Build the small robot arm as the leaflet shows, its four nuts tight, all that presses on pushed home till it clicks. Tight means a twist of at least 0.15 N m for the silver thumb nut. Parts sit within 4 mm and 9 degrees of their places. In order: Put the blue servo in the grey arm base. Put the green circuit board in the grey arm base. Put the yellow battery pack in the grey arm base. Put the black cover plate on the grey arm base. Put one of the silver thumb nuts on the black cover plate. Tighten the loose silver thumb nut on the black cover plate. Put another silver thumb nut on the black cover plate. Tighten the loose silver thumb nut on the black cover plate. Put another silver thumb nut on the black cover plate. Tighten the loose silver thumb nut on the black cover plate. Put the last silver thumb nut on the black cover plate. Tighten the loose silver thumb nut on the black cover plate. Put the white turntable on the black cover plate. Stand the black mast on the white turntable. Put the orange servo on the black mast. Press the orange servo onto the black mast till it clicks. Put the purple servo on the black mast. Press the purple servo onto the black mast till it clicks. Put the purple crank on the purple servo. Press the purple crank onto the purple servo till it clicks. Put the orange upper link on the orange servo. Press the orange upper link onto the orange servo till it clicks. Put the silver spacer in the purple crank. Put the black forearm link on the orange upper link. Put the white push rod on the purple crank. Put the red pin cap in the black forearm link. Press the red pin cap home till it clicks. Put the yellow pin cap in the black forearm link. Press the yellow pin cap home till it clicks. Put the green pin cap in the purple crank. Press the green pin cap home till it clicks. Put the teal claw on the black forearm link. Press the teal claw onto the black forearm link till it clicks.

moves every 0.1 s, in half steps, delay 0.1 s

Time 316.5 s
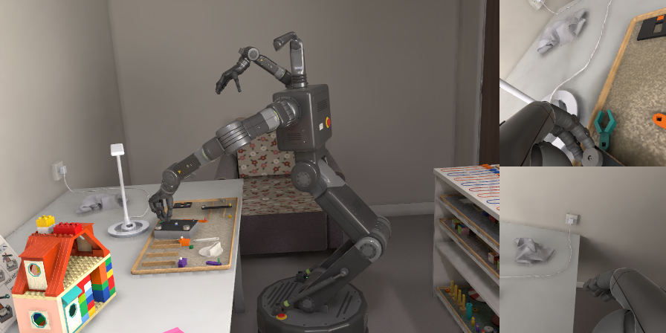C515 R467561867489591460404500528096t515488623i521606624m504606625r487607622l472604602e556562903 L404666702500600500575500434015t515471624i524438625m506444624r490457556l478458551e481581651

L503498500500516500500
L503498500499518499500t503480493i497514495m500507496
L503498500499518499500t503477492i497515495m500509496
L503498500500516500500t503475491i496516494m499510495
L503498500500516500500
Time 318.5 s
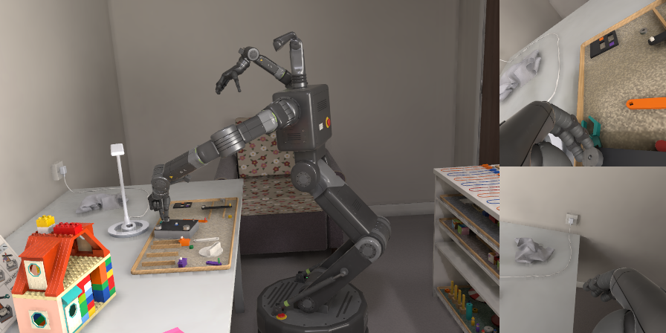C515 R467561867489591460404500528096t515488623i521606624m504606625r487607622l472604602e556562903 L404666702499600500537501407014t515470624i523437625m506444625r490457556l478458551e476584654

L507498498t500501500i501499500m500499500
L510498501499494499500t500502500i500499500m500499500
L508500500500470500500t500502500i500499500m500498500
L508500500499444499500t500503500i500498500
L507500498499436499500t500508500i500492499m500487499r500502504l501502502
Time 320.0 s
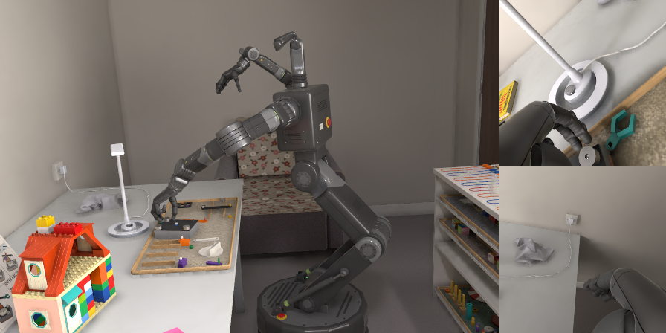C515 R467560867489591460404500528096t515488623i521606624m504606625r487607622l472604602e556562903 L406666702502600501600498497035t515478624i524429625m506428625r490459566l479461559e481581651

L499496501500412500500
L501498501499412499500
L503500500499410499500
L503500500500410500500
L501500501499426499500
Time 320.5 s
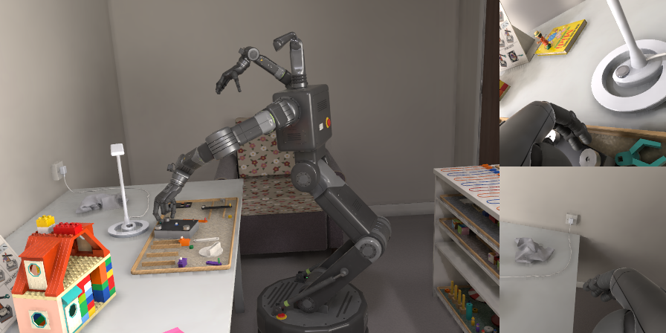C515 R467561867489591460404500528096t515488623i521606624m504606625r487607622l472604602e556562903 L405666702499600502573499569035t515478624i524429625m506428626r490460566l479461559e471587659

L501500501500460497500e475508526
hold
hold
hold
hold
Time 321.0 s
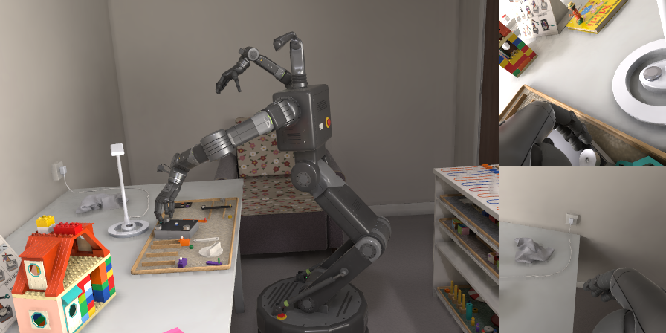C515 R467561867489591460404500528096t515488623i521606624m504606625r487607622l472604602e556562903 L405666702500600502553498585034t515478624i524429625m506429625r490460566l479461559e465589664

Lt500495500i500505500m500505500
hold
Lt500495500i500505500m500505500
Lt500495500i500505500m500505500
Lt500495500i500505500m500505500
Lt500501500i500505500m500505500
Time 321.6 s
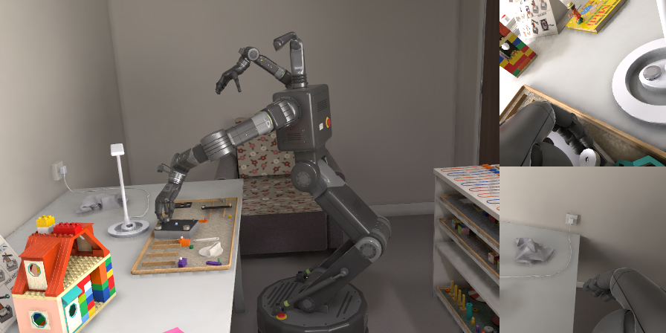C515 R467561867489591460404500528096t515488623i521606624m504606625r487607622l472604602e556562903 L406666702500600502553498585023t515473625i524435626m506435625r490460566l479461559e465589664

Li500501500m500505500
Lt500495499i500502499m500501499
Lt501486497i499505498m500504498r500500498l500499499
Lt501480495i498509498m500506497r500500497l501500497
Lt501485496i499507498r500500497l501499497
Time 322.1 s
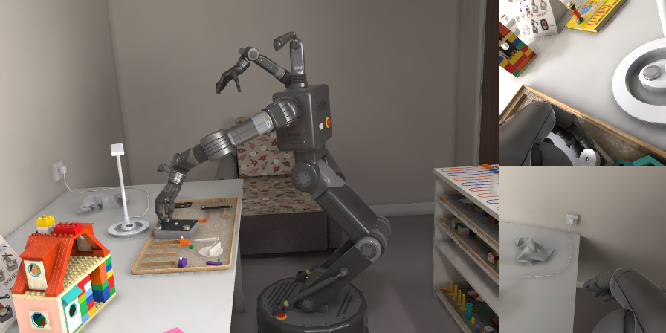C515 R467561867489591460404500528096t515488623i521606624m504606625r487607622l472604602e556562903 L406666702500600502553498585018t515471625i524438625m506439625r490460565l478461559e465589664

Lr500500497
Lt502487496i499508497r500500497l501500498
Lr500500497l500500498
Lm500505498r500500497l500500498
L500498500500502500500r500500497l500500498
L501498501500514500500
L501498501499528501500r500499498l500499498
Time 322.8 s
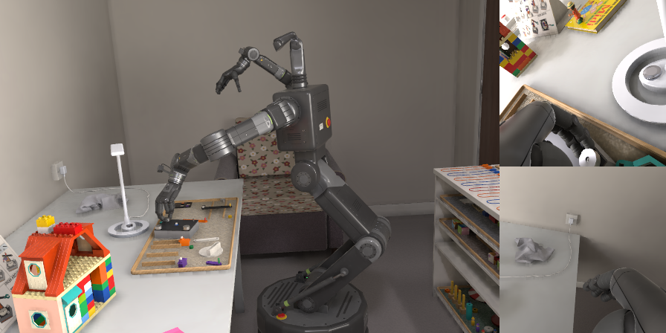C515 R467561867489591460404500528096t515488623i521606624m504606625r487607622l472604602e556562903 L406666702500600502553498585018t515471624i524438625m506439625r490460559l479460554e465589664

L501498499499538501500
L501498499501540501500
L501498499501538501500r499499499l500499499
L501498501501538501500
L501498501500538500500
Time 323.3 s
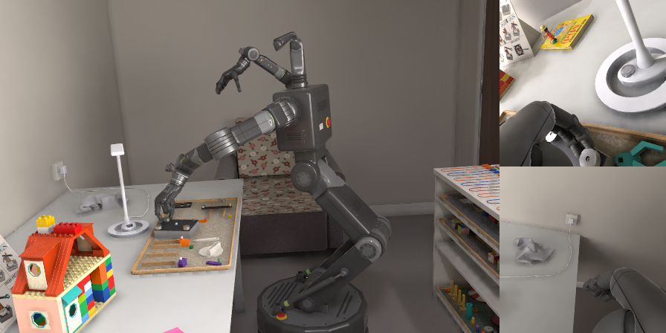C515 R467561867489591460404500528096t515488623i521606624m504606625r487607622l472604602e556562903 L406666702500600502576499565018t516471624i524438625m506439625r490459557l478459552e470587659

L501498501499538501500r500498499
L501498501500540503500
L503498500501538501500
L503498500501538501500
L501498501500538500500t500486497
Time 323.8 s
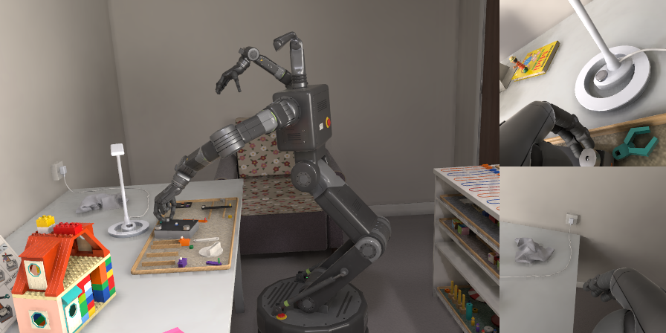C515 R467561867489591460404500528096t515488623i521606624m504606625r487607622l472604602e556562903 L406666702499600502594500535017t516471624i524438625m506439625r490457556l478458551e476584654

L501498501500540500500t501484495i498509497m499506497
L501498501501538501500t501482495i498510497m499507497
L503498500500538503500
L503498500500538500500i498511497
L500498500500540500500t500484495
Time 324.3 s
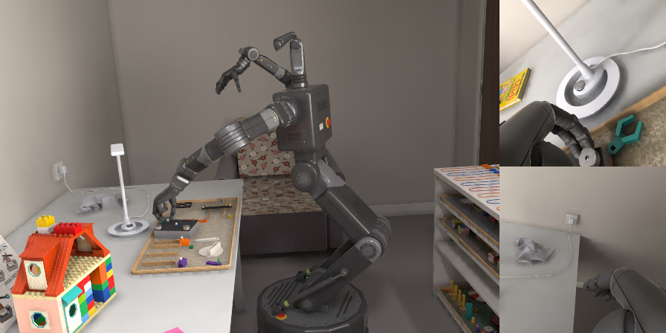C515 R467561867489591460404500528096t515488623i521606624m504606625r487607622l472604602e556562903 L406666702500600502600500502017t516469624i524437625m505439625r490457556l478458551e480581651

L500498500501538501500
L501498501500538503500
L503498500499538501500
L503498500500540500500
L503498500500540500500
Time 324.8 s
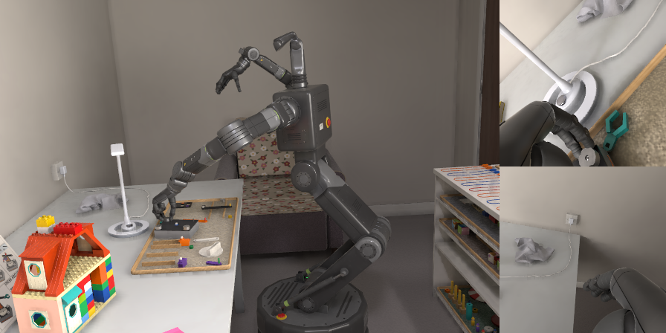C515 R467561867489591460404500528096t515488623i521606624m504606625r487607622l472604602e556562903 L406666702500600502595501468016t516469624i524437626m505439625r490457556l478458551e482580650

L501498499500538503500
L501498499500538503500
L501498499499538501500t499483495i498512496m501508497
L503498500500540500500
L503498500500540500500
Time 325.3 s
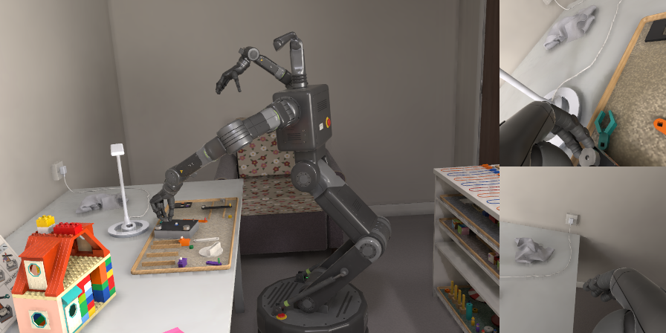C515 R467561867489591460404500528096t515488623i521606624m504606625r487607622l472604602e556562903 L405666702500600502579502438016t516469624i524437626m506438625r490457556l478458551e482580650

L503498500499540501500
L503498500499540501500
L503498500500540500500e479506513
L503498500500540500500
L503498500500538500500
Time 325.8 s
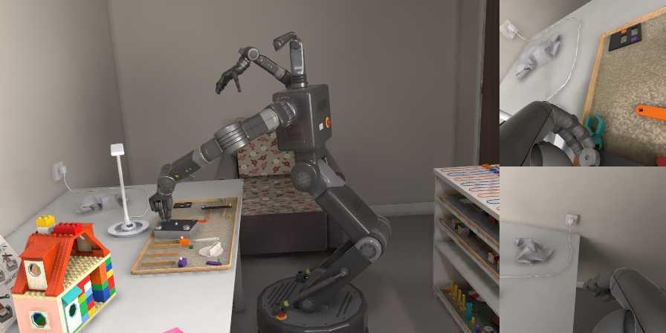C515 R467561867489591460404500528096t515488623i521606624m504606625r487607622l472604602e557562903 L405666702500600502556502417017t516469624i524437626m506438626r490457556l478458551e479582652

L503498500500526500500
hold
hold
hold
L503498500496500502500t499491497i499507498m500505498
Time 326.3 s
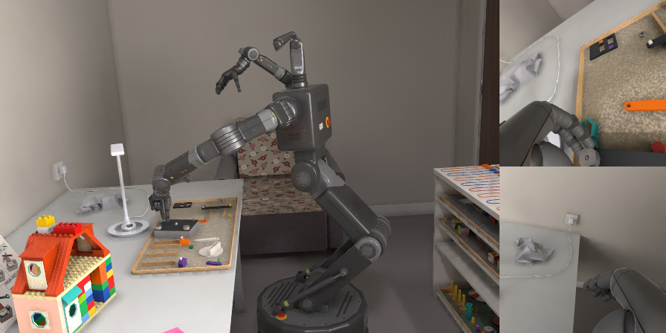C515 R467561867489591460404500528096t515488623i521606624m504606625r487607622l472604602e557562903 L405666702500600502537502407017t516469624i524437626m506438626r490457556l478458551e476583654

Lt500499500i500501500m500501500
L503498500496498502500t500501500i500499500m500499500
L504498501497494500500t500501500i500498500m500498500
L503500503499472499500t500502500i500498500m500498500
L503500500499446499500t500502500i500498500m500498500
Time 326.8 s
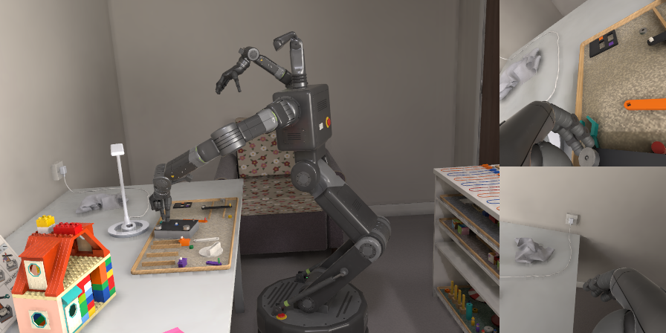C515 R467561867489591460404500528096t515488623i521606624m504606625r487607622l472604602e557562903 L406666702500600500540500408021t515471625i525435626m506435626r490457556l478458551e476583654

L503500500499436499500t500508500i499493500m500492500r500501502l500501501
L501498501501442499500t501509500i499494499m500493499r500502506l501502505
L500498503501446499500t501509499i499496499r500501504l500501504
L500498503500448500500t501505500m500499500r500503504l500501503
L500498503500448500500t500502500r500502504l500500502
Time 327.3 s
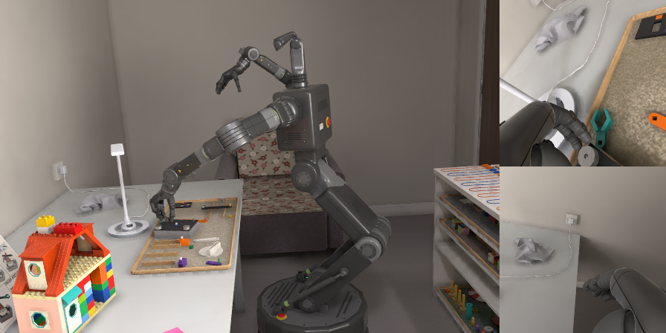C515 R467561867489591460404500528096t515488623i521606624m504606625r487607622l472604602e557562903 L406666702502600499580498439037t515480624i524428625m506428625r490459560l478460555e481580651

L500496503500448500500t500498500
L500496500500448500500t500496500i500501500l501500502
L499498501500440500500r500500502
L500498500500428497500l500500502
L499498501500418497500r500499501
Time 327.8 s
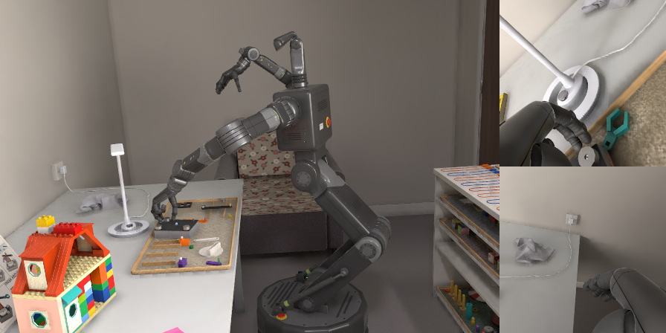C515 R467560867489591460404500528096t515488623i521606624m504606625r487607622l472604602e557562903 L406666702503600501599498484035t516478624i523429625m506428626r490461565l479460558e481580651

L499498501499412499500r500499501e460514528
L499498501499410499500
L499496501499410499500l501501501
L501500499498410496500
L506502497498410496500m499504499
